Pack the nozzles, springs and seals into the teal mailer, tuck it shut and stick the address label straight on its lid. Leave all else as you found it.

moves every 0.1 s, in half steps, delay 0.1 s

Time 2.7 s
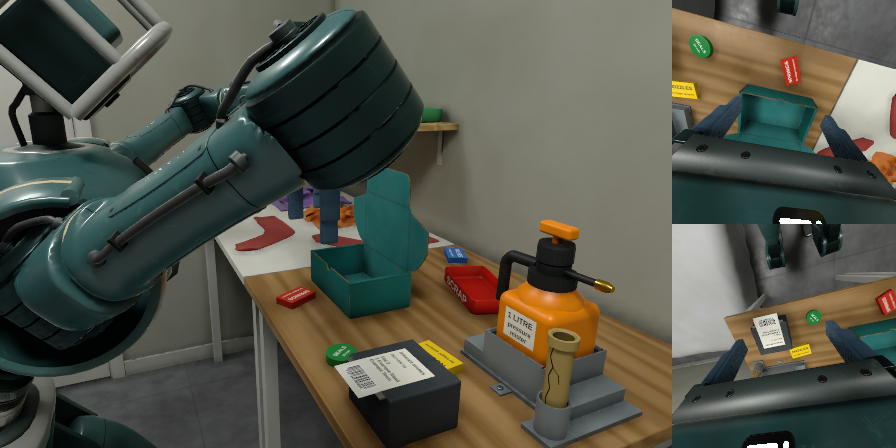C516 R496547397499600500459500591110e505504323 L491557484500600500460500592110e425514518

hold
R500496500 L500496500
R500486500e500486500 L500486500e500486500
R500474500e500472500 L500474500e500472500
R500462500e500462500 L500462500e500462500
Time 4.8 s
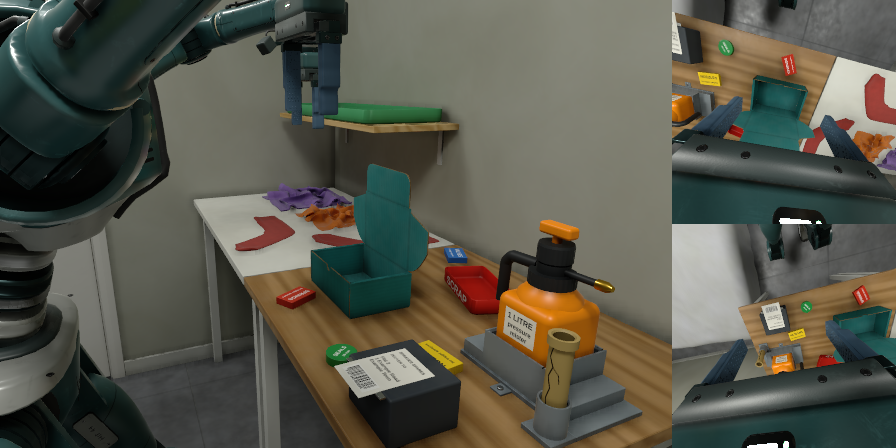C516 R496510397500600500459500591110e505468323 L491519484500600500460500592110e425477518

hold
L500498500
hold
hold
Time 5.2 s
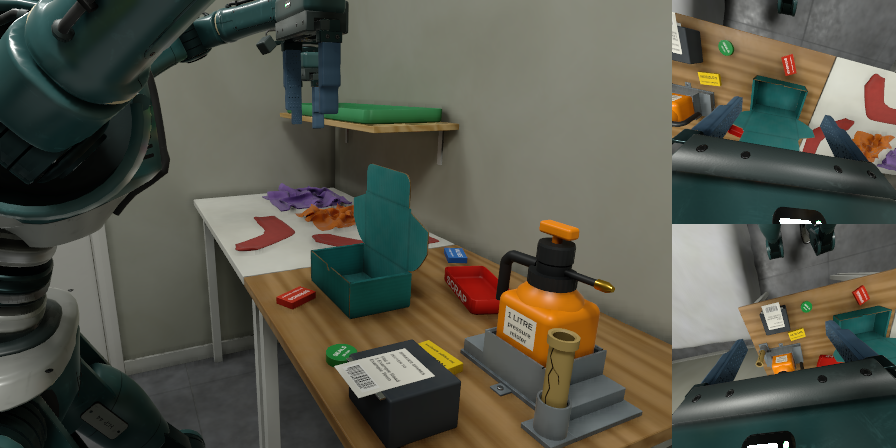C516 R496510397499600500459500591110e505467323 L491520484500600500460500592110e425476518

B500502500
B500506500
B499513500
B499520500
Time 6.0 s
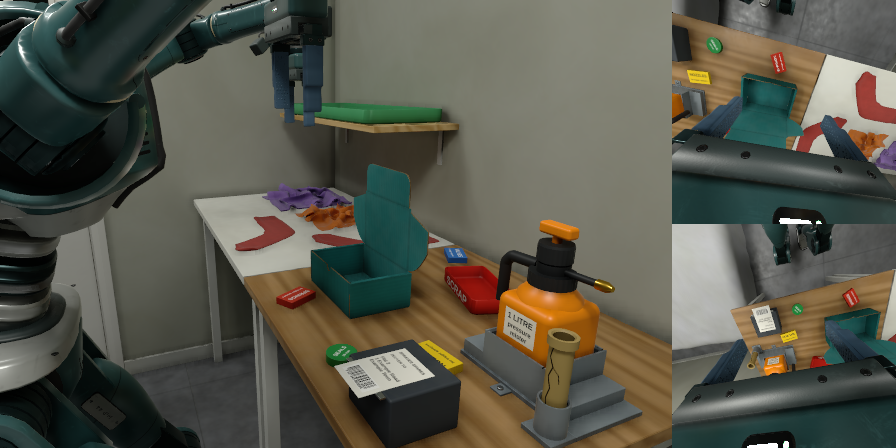C516 R491510408499600500459500591110e500467333 L485519495500600500460500592110e420476528

B498535500
B498534499
B499532499
B499529499
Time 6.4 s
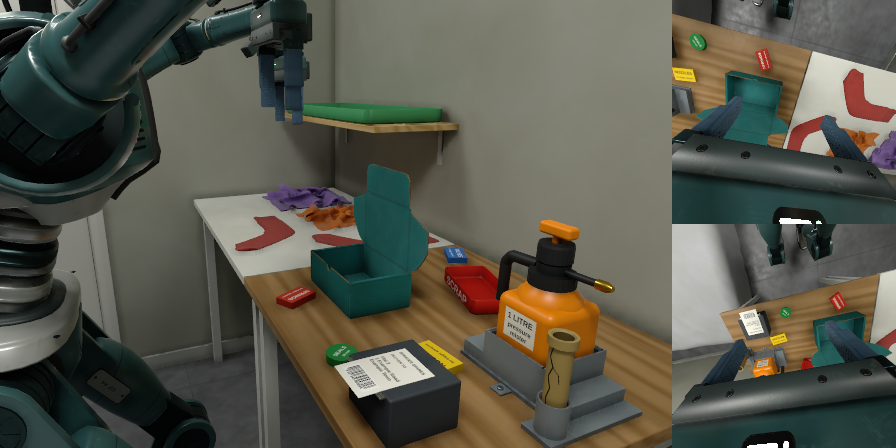C516 R484510422499600500459500591110e493467346 L478519508500600500460500592110e413476541

B499525500
B499520500
B499514500
B500507500
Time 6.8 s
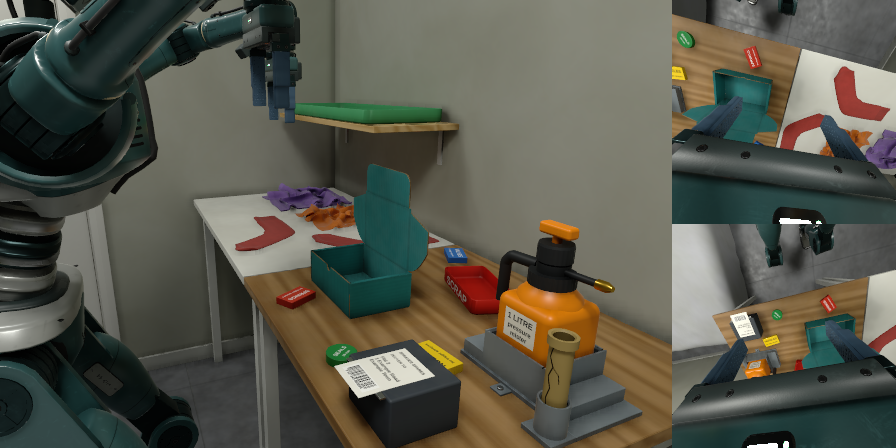C516 R479510431500600500459500591110e488467356 L474519518500600500460500592110e409476551

hold
hold
hold
hold
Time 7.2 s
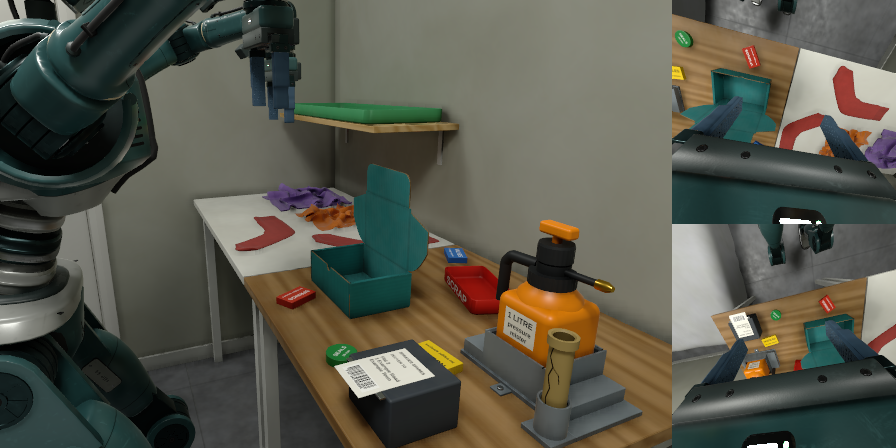C516 R479510431499600500459500591110e488467358 L474519518500600500460500592110e408476553

hold
hold
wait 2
R494500504503500503500
R486502509505500509500
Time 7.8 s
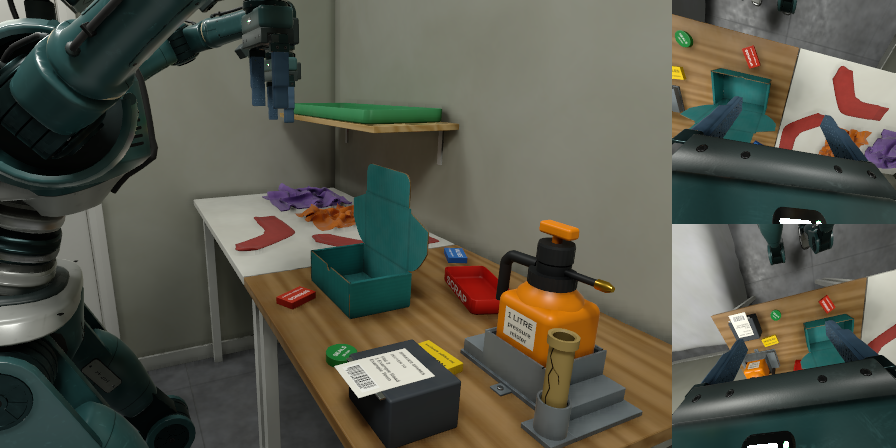C516 R479510432499600500459500591110e488467358 L474519518500600500460500592110e408476553

R477504514509500516500e501504498
R466504521513502522500e500504496
R456500530517504528500e502506494
R447494535521506534500e505510493
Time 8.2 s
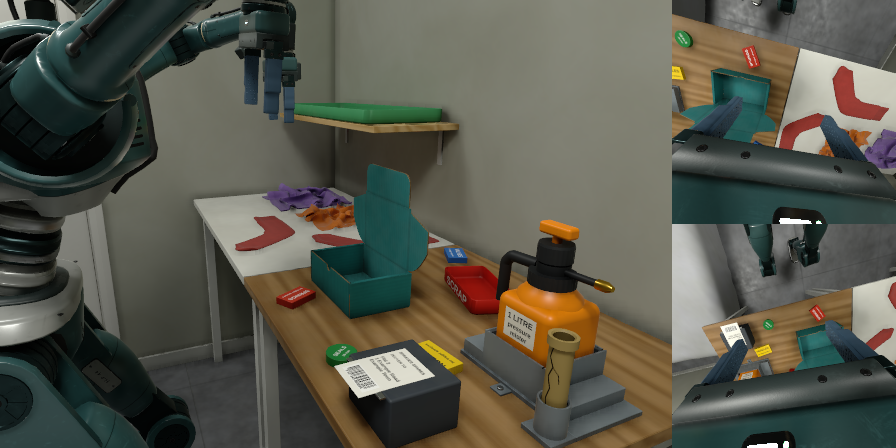C516 R474510435488599506460490591110e488468357 L474519518500600500460500592110e408476553

R441486541524508542500e504512491
R438476546527512550500e504514491
R438462553530516555500e504516489
R442446559530522559500e504516489
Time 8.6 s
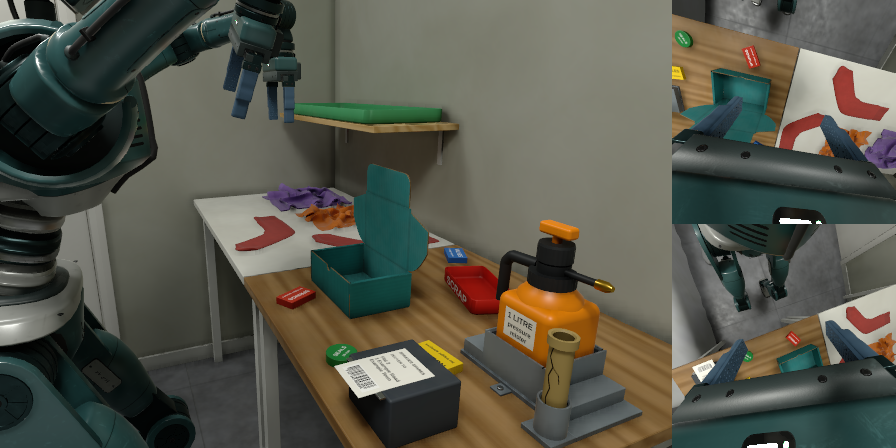C516 R462507443461589524473464589110e489470356 L474519518500600500460500592110e408476553

R451432562530528564500e504518489
R468418563529534568500e505520487
R491406565529540574500e506522485
R517402565525546577500e504522484
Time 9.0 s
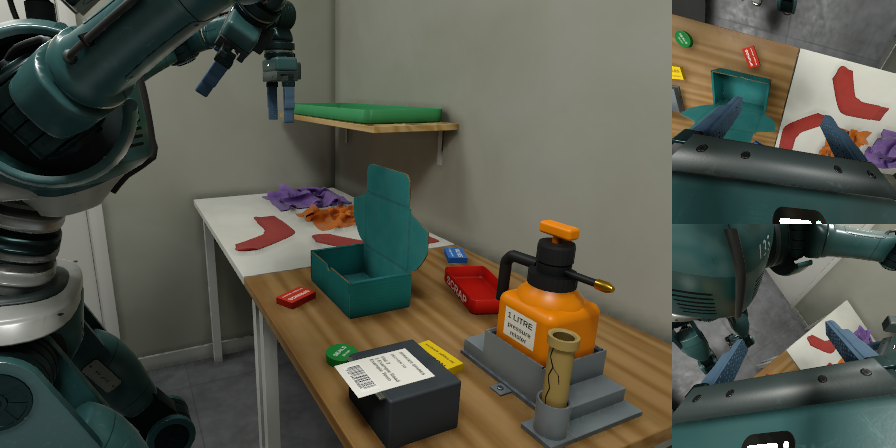C516 R451493456434555551514442580110e490473353 L474519518500600500460500592110e408476553

R547404564520552579500e504524484
R578412557515556581500e502524484
R607432550510560582500e502524484
R631458540501564582500e502524484
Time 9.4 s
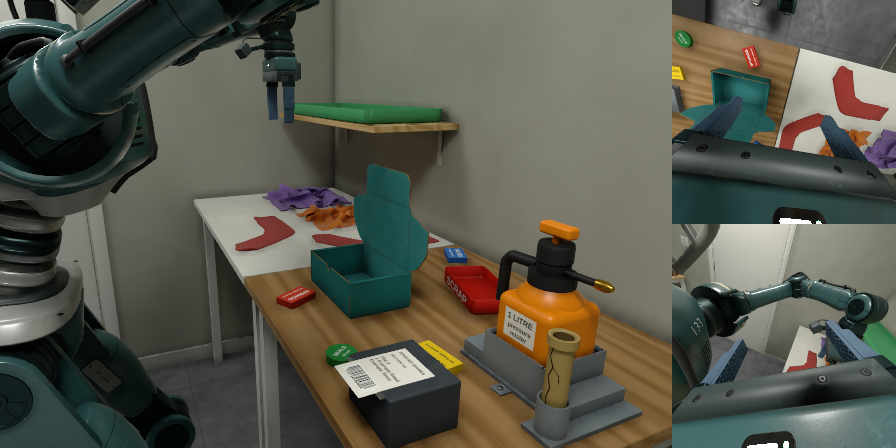C516 R460473470441508581571458556110e490478351 L474519518500600500460500592110e408476553

R645488526494564584500e500524483
R652522514488564584500e500524483
R651560500480562582500
R644594485473560584500e502526486
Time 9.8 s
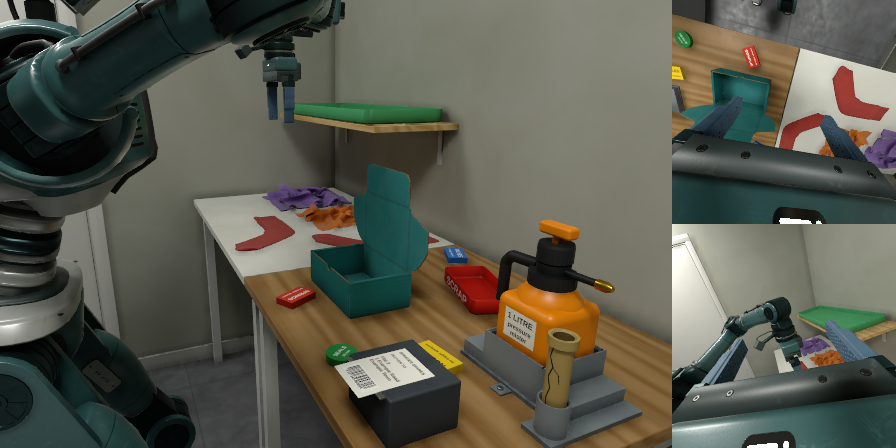C516 R490470476488489599598514514110e491482347 L474519518500600500460500592110e408476553

R645628466467562592500e501524487
R646666447462564601500e502524490
R635694427463566604500e504524495
R608708408463570604500
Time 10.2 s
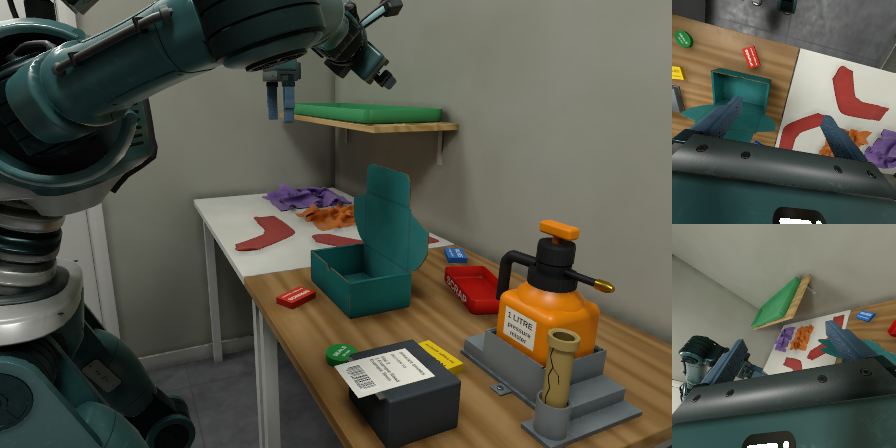C516 R521497470531521593563568463110e491487344 L474519518500600500460500592110e408476553

R573700393462568599500
R534682389463564591500
R505662390465558583500e503516499
R484638395468554574500e501510498
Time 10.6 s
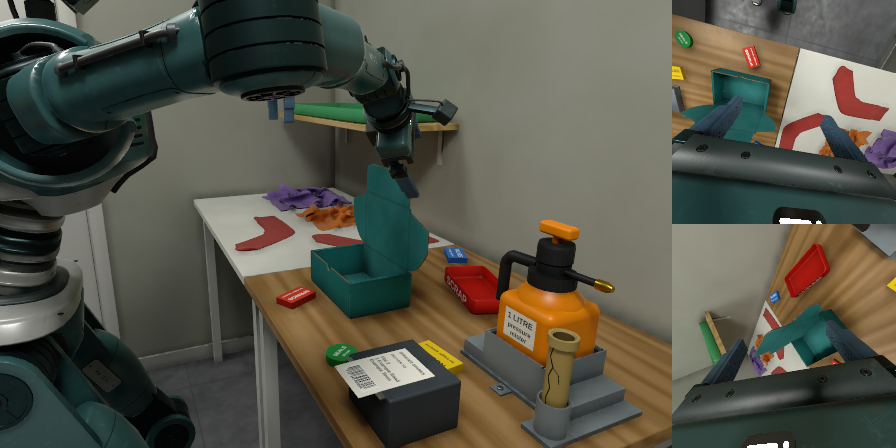C516 R537540448536571561480570431110e492493344 L474519518500600500460500592110e408476553

R470614404469548565500
R461592413471540557500
R458570427474534548500
R461552441480528539500
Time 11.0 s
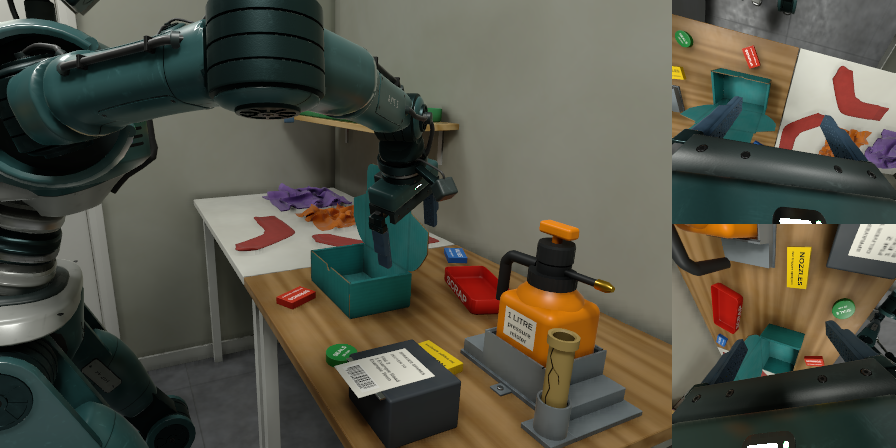C516 R532565427511594532429530436110e492496343 L474519518500600500460500592110e408476553

R467538454484522530500
R477526467487516523500
R486514481492508514500
R492506493497504507500
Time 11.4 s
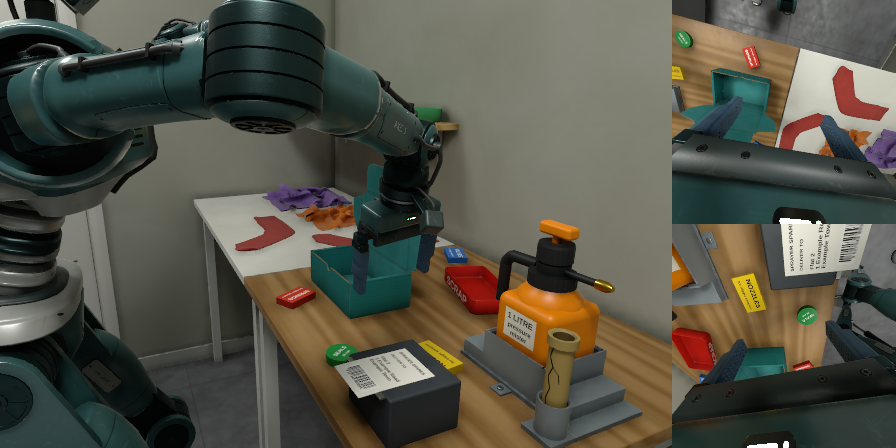C516 R524574416492598519415503448110e492499343 L474519518500600500460500592110e408476553

hold
hold
R506502502499498497488
R527516513493498495500e516494530
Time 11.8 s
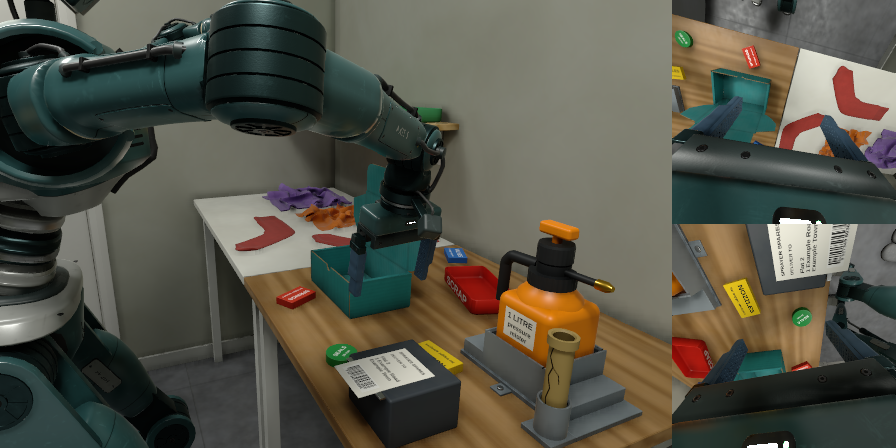C516 R523575415489598518414500450110e492499343 L474519518500600500460500592110e408476553

R551532523488500493472e530496559
R572544531483500489500
R581556535481500488480
R572572531483500489500
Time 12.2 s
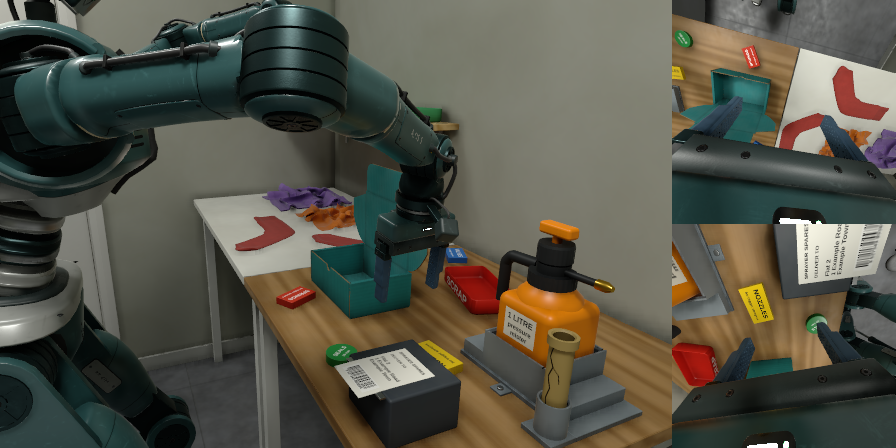C516 R533581419494599510414500449083e498499354 L474519518500600500460500592110e408476553

R555584524487500490500
R533578513e513540559
R514564503497498497500
R504536500
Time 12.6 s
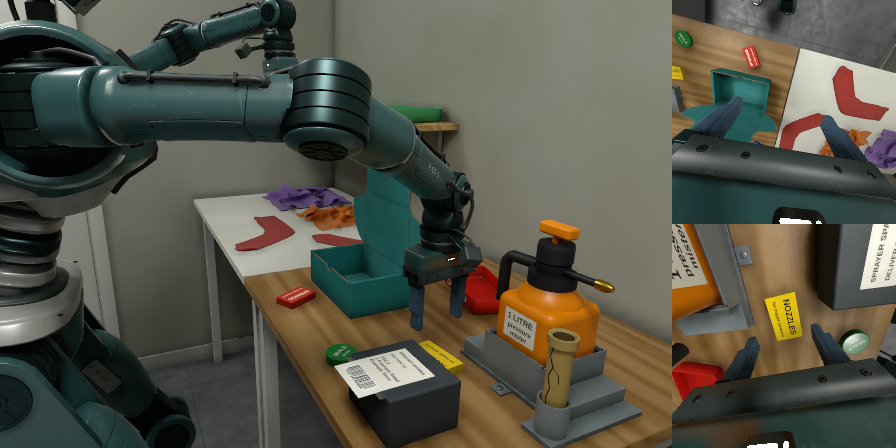C516 R545597425499600500414500449072e503508372 L474519518500600500460500592110e408476553

R500512500
hold
hold
R499524497
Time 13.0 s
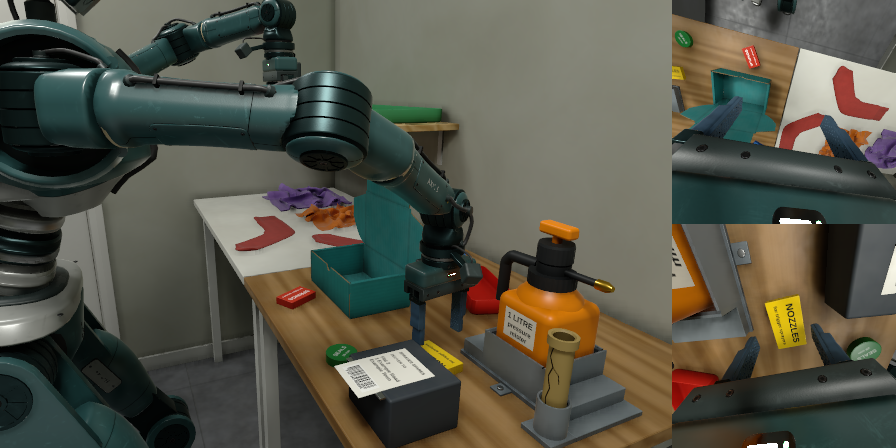C516 R545602425500600500414500448072e503510373 L474519518500600500460500592110e408476553

R497546497
R496556499
R496548499
R496530499
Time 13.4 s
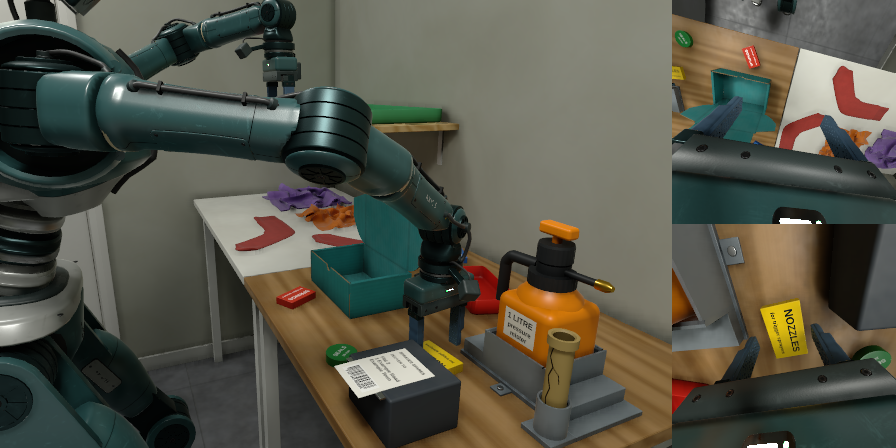C516 R545609424500600500414500448072e503515375 L474519518500600500460500592110e408476553

hold
hold
R500500500499500502476
hold
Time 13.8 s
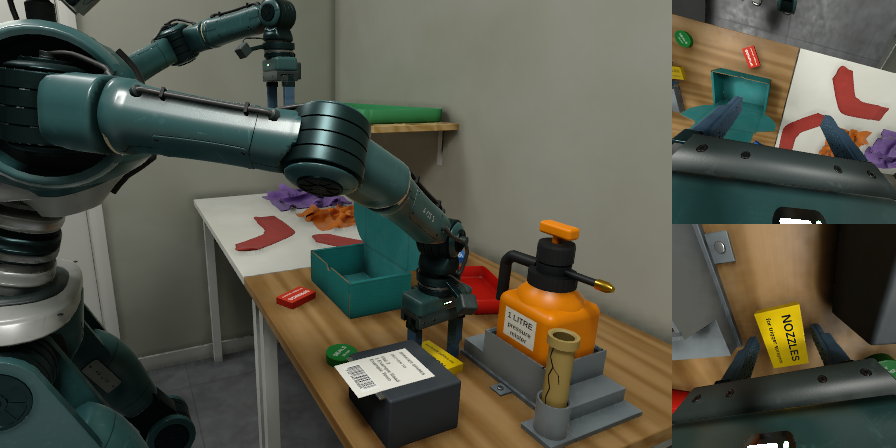C516 R544613424500600500414500448072e503518375 L474519518500600500460500592110e408476553

R500500500
hold
hold
hold
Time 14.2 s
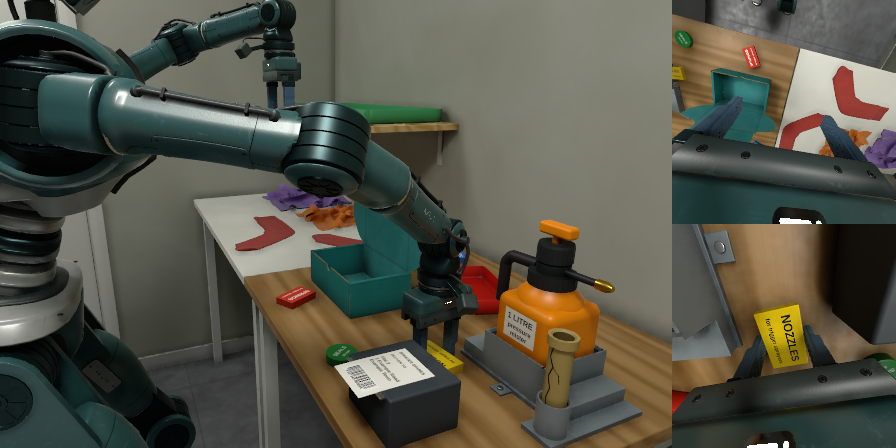C516 R544613424499600500414499448051e503518376 L474519518500600500460500592110e408476553

hold
R500500500500500500497
R500500500500500500497
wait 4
R500468500 L500526494501496498497
R500436500e503458482 L499554487503490497500
R499410502e501438477 L497576480504486495493
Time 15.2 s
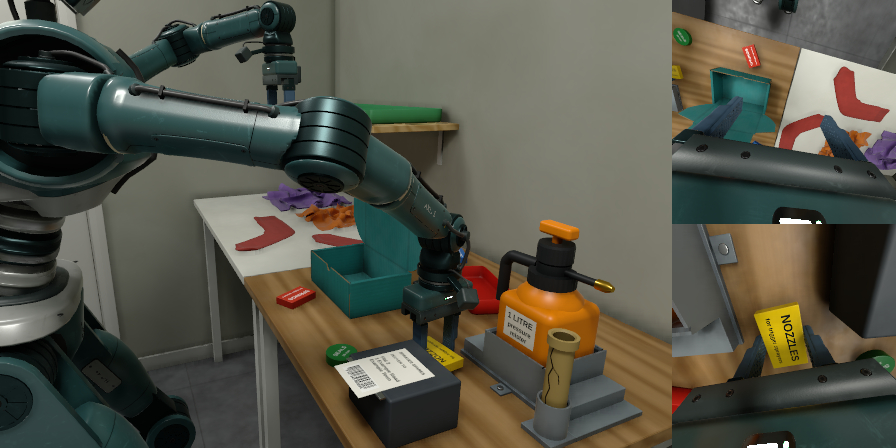C516 R544609424499600500414499448051e503517375 L474523517501600501458500591107e408477553

R496404505500504500500 L498586478505482493491
R491408522500518500500 L499592476505482493500
R484428539500532500500 L499594476503482493496
R477458558500542500500 L499594476503482493500
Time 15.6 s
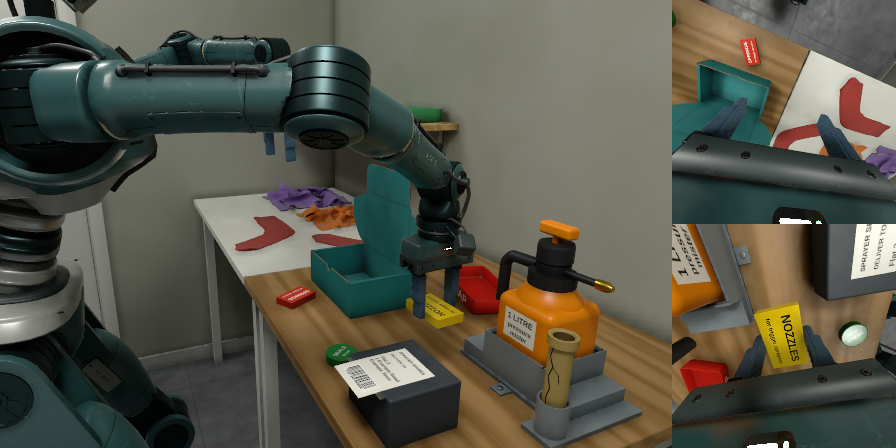C516 R543589427500600500410500456051e503505371 L474542512505600505447498585095e410481554

R473486567499550502500 L497592475504482495495e526524493
R472500571501554503500e504494555 L499592476504482495500e530524490
R474502569502554501500e501492556 L499592476505482493496e534530490
R474502569500554500500 L497592475505482493500e537534489
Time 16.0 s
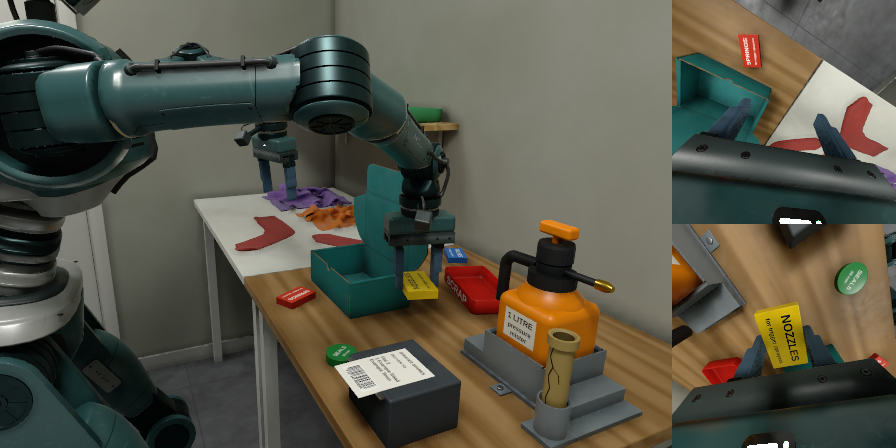C516 R537586441500600499400500492051e503501379 L473562507508599509436498576086e416488553

R472504571500554500500 L497592475505482493495e538538487
R472504571502554501500 L499592476505482493500e542544480
R472502569502554501500 L498586478505484493500e538546481
R472502569502554501500 L499572482502486494500e532542480
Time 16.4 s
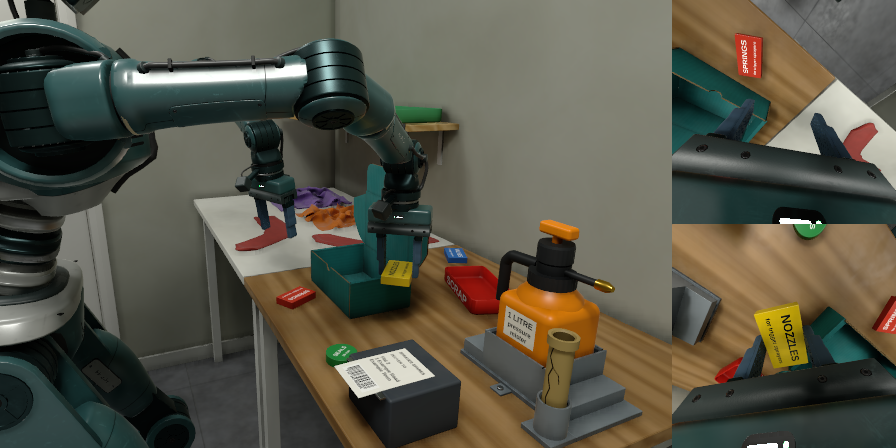C516 R531587456499600499405500531051e503501392 L473582502512598514426499567080e425496550

R472502569500554500500 L499554487501490496500
R472502571501554498500 L500528494501494498500
R472504571503554499500 L501508498501498498497
R474502569502554501500 L500498500501500498497
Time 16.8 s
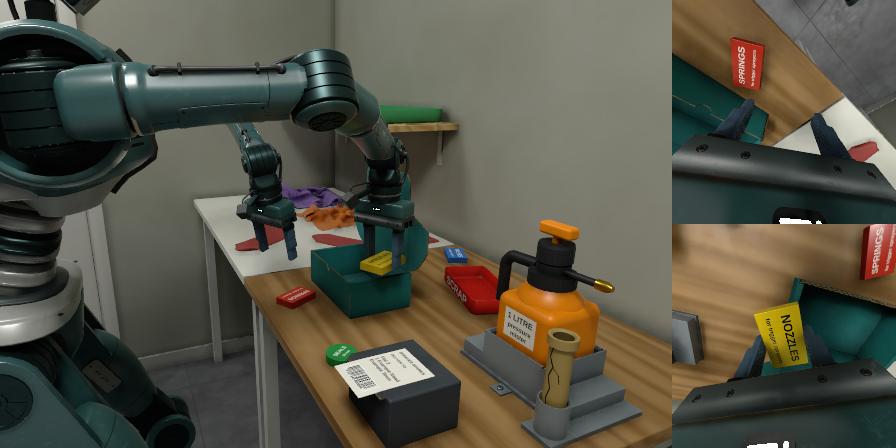C516 R525588471500600499425501566051e500503405 L473592499513598516422500562080e430503547

R475500568502554501500e475510563 L498498499500500500500
R476502559500546500500e472508558 L500500500
R481502546500536500500e477510547
R490502524500520500500
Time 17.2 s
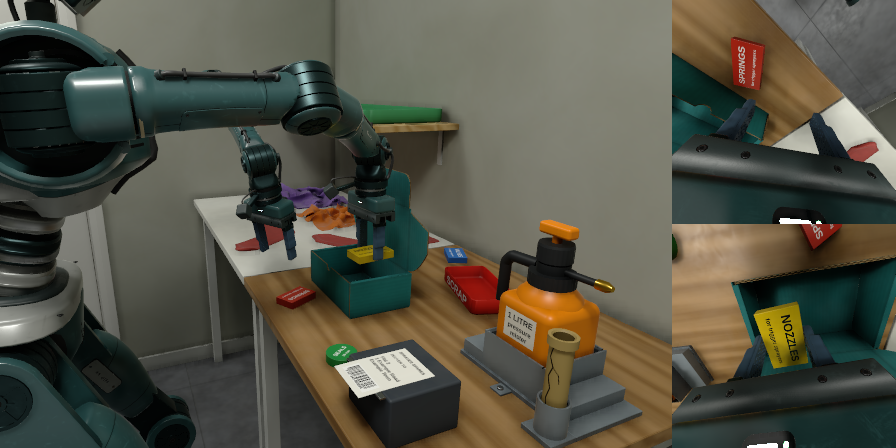C516 R520588485500600499454501589051e495505418 L473592499513598516422500562077e430503547

hold
hold
hold
R500526500
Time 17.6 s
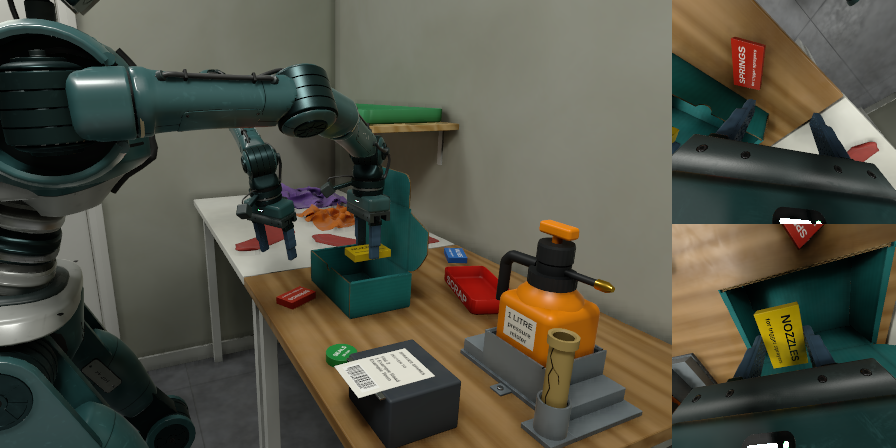C516 R519588486500600499459501591051e493506421 L473592499513598516422500562077e430503547

R499554497
R495572496
R497574497
R499566497
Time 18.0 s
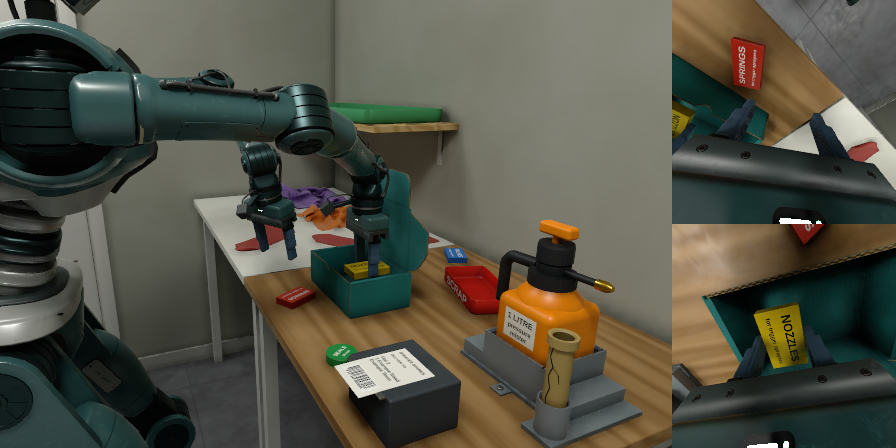C516 R519600486500600499459501591051e492513422 L473592499513598516422500562077e430503547

R499552497
R500538500500498500500
R500530500500498500515
R500518500500500500500
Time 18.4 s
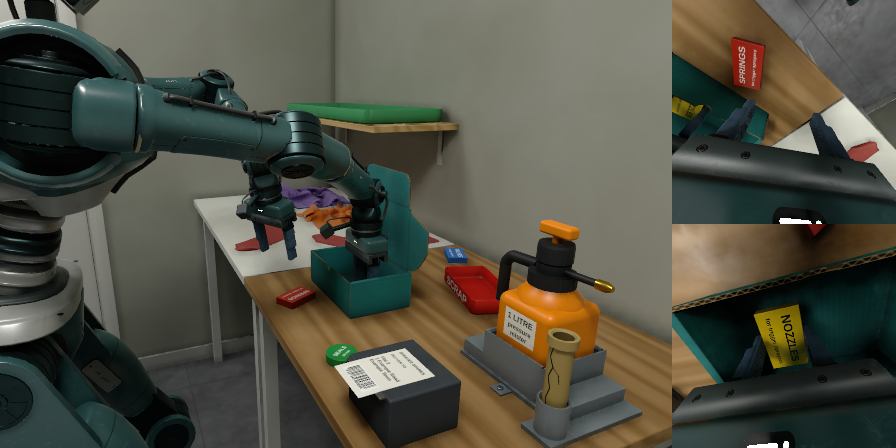C516 R518610486499600499458501591051e490522425 L473592499513598516422500562077e430503547

hold
hold
hold
hold
R500470500e510468496
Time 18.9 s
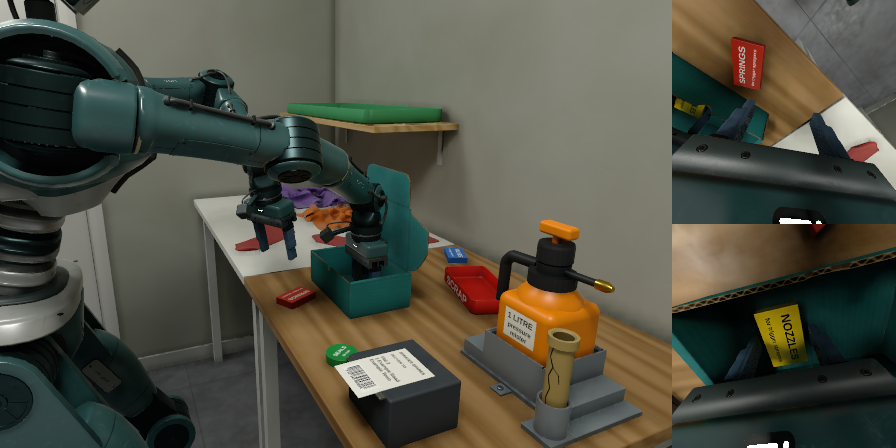C516 R518612486499600499458501591066e489524425 L473592499513598516422500562077e430503547

R500436500
R499410497
R496402490500500500503
R492416462501500496500e531416444 Le502500501
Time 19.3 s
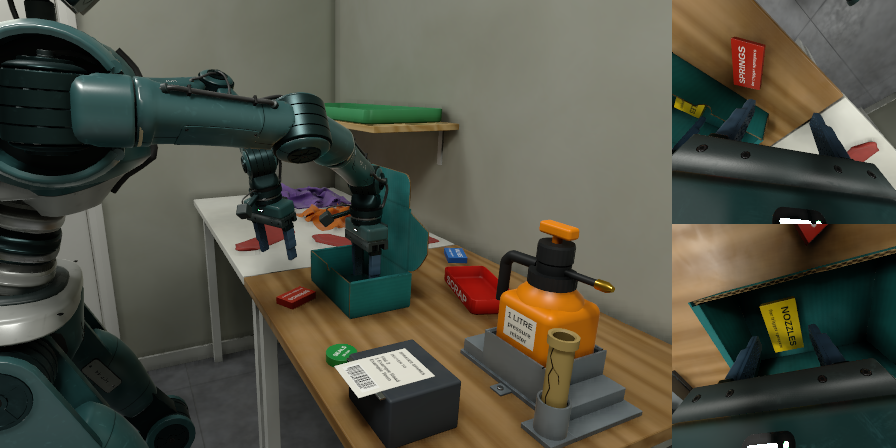C516 R518600485500600499458501591066e492514422 L473592499513598516422500562077e430503547

R486442432502500494505e534416421 L503500497
R481474408503500493500e531432407 L517504479
R476502398503500493503e527462401 L530512458
R475512395503500493500e524486393 L542524444
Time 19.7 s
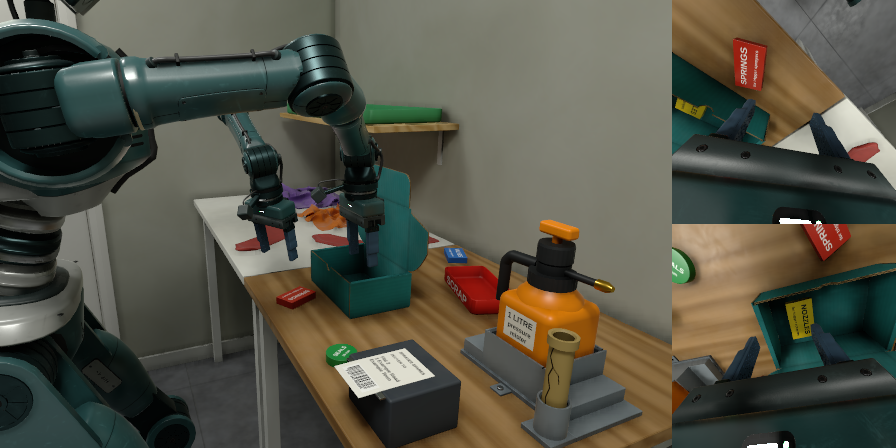C516 R516587473505600501458501591072e499497407 L474592498513598516422500562077e431504545

R475514395503500493504e516496395 L545536442
R475514395503500493500e510508390 L536540454
R475514395504500491503e502512389 L521538470
R474512397504500491500e493522387 L510524487501500498500
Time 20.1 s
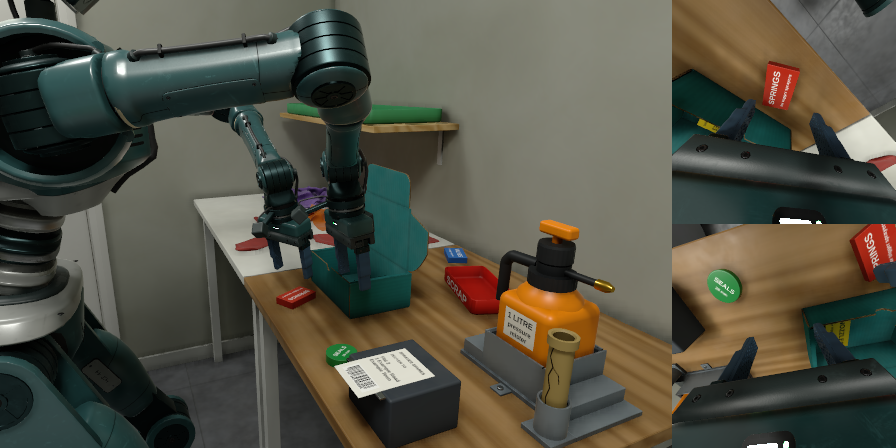C516 R511589450511599504459501591079e503495383 L483599486513598517422500562077e442510534

R475510402503500493500e485524386
R480510416502500494500e480526404
R486508438502500494500e480528427
R492506467e487524458
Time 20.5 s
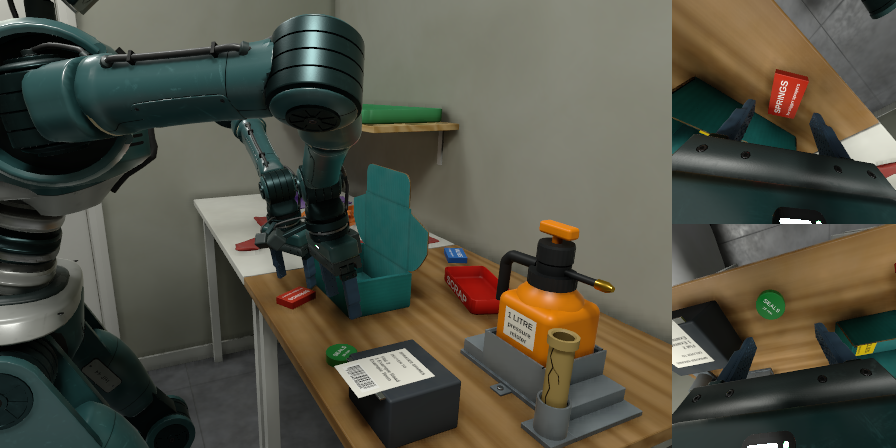C516 R506591430517598507459501591082e500500360 L484602485513598517422500562077e443512532

R498502488
L500500500
hold
L500504500
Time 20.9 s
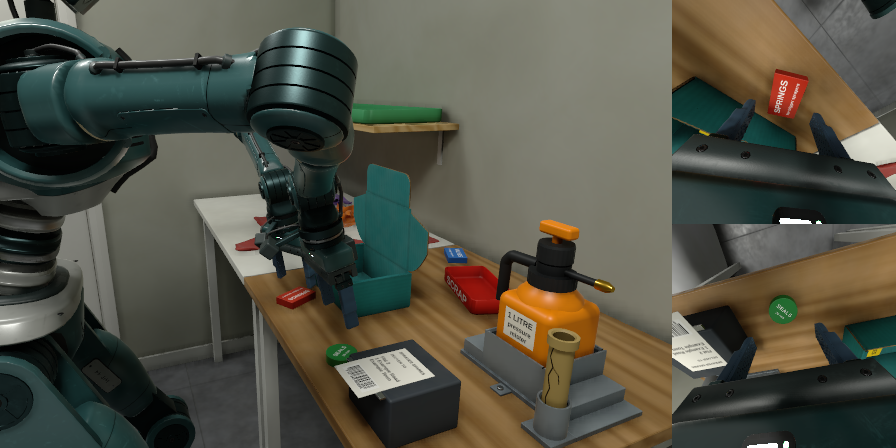C516 R505592425519598508459501591082e498503354 L484602485513598517422500562077e443512532

L500522500
L497544501
L497552501
L498546499e505526487
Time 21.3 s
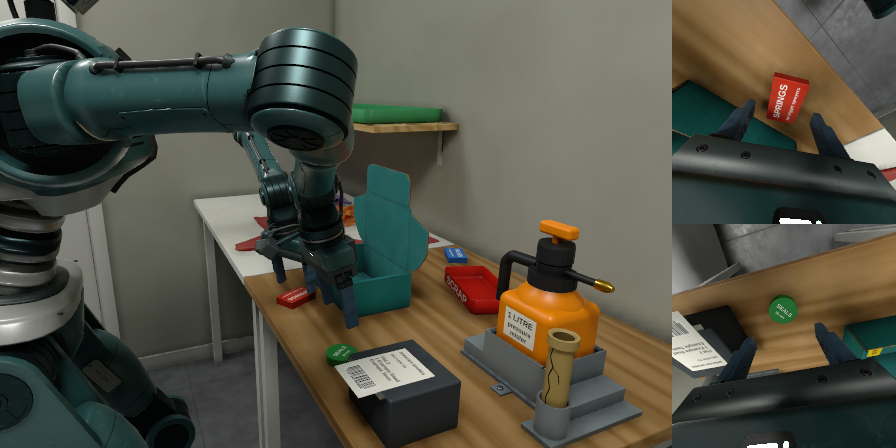C516 R505592425519598508459501591082e498503354 L484607485513598517422500562077e443515532

L500528500
L500510500
hold
L499502502499500502467
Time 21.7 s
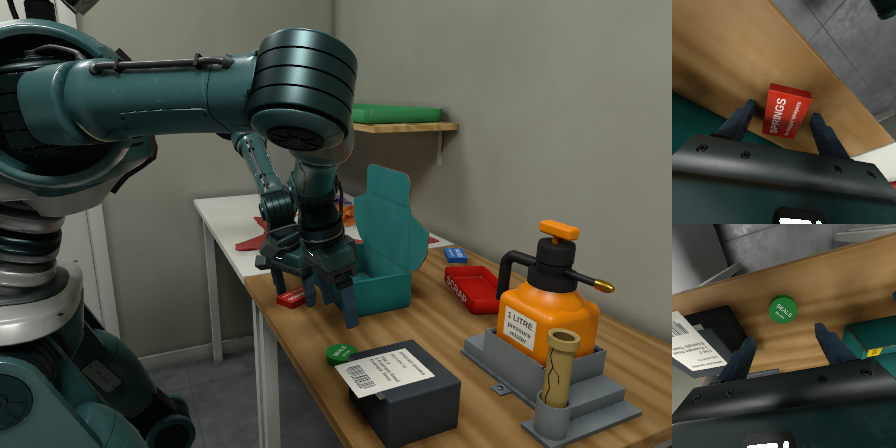C516 R505592425519598508459501591082e498503354 L483613485514598517422500562077e444518530

hold
hold
hold
L497502501
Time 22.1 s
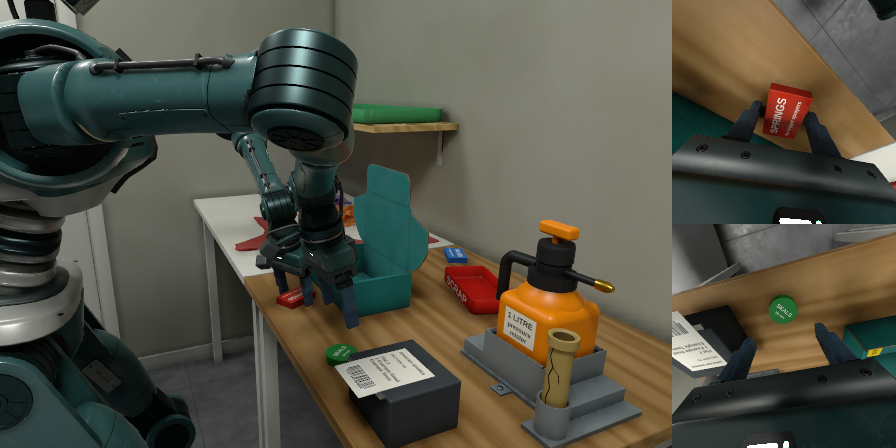C516 R505592425519598508459501591082e498503354 L484613485513598516422500563057e444519530

hold
hold
hold
R500522500 L498476499
R502542501 L498448499
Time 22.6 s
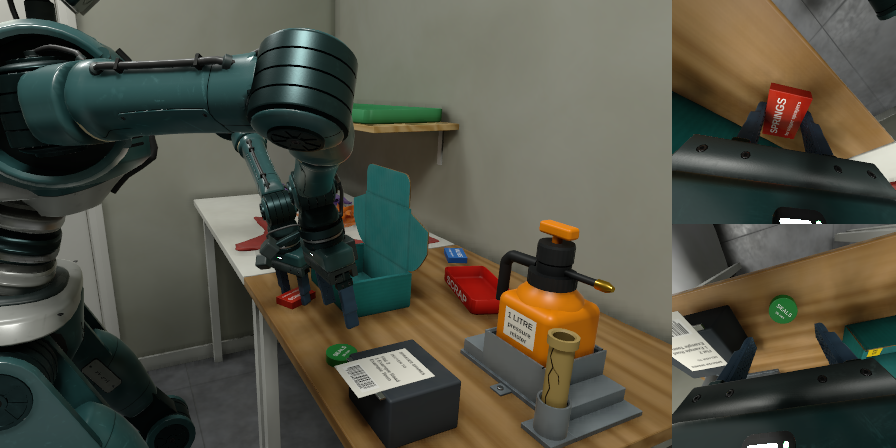C516 R505592425519598508459501591082e498503354 L483612485513598516422500562047e444519530

R504546501 L502420501
R503538503 L502408501e494440515
R499524502e503512508 L510404506500504500500e493436512
Re502500505 L523412513500510500500
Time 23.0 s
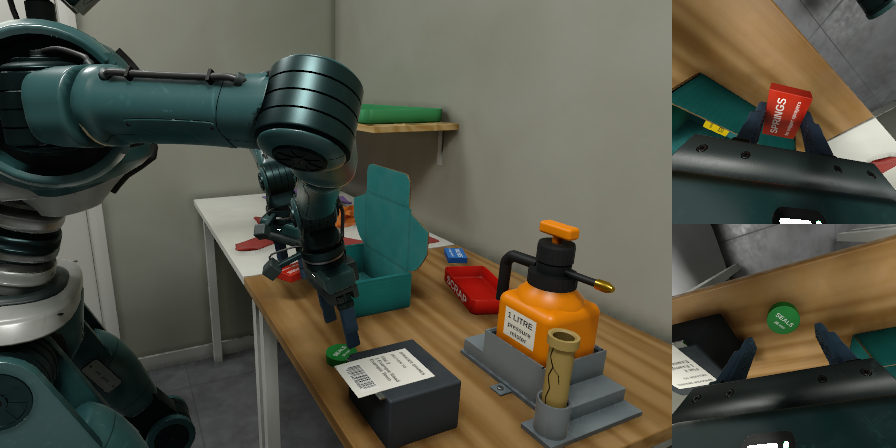C516 R506601426519598508459501591082e499508357 L484595485513598516422500563047e442509534

L543430526500520500500
L563450541500528500500
L576474548500534500500
L579496551500534500500
